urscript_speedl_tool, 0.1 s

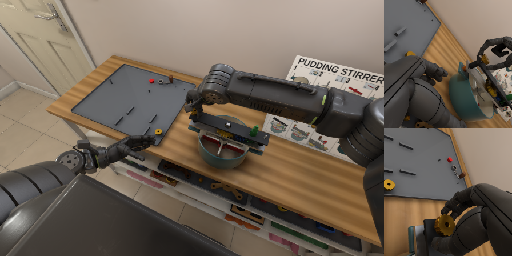R 11 429 380, 1 100 -2, -44 3 90, 33, tips 12 16 104, 21 62 105, 4 62 105, -8 35 50, -18 34 45. L -139 462 260, 99 3 -12, -10 -36 -93, 81, tips 13 10 103, 18 -89 104, 3 -90 105, -11 -90 102, -24 -88 86. Base. Camera 588, 0 81 59, 100 0 0

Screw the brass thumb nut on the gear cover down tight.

speedl(in_tool([-0.008, 0.000, -0.005, 0.00, 0.01, -2.06]), a=5) # right
rq_move(154) # right
set_thumb([0.001, 0.033, 0.000]) # right
set_index([0.000, -0.021, 0.000]) # right
set_middle([0.002, -0.013, 0.000]) # right
set_ring([0.000, 0.004, 0.028]) # right
set_little([0.009, -0.006, 0.016]) # right
speedl(in_tool([0.000, 0.000, 0.000, 0.00, 0.00, 0.00]), a=5) # left
rq_move(0) # left
set_thumb([0.000, 0.000, 0.000]) # left
set_index([0.000, 0.000, 0.000]) # left
set_middle([0.000, 0.000, 0.000]) # left
set_ring([0.000, 0.000, 0.000]) # left
set_little([0.000, 0.000, 0.000]) # left
set_base([0.000, 0.000, 0.00])
